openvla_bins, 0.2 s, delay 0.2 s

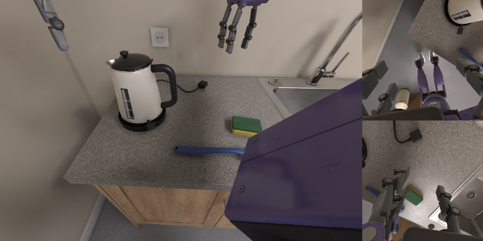R 184 -262 488, -2 71 70, 95 -20 23, 64. L -238 -81 196, 0 72 69, 74 -47 48, 128. Camera 384, 0 -72 -69

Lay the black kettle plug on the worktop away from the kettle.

120 127 146 128 145 146 128 128 128 128 128 128 128 255
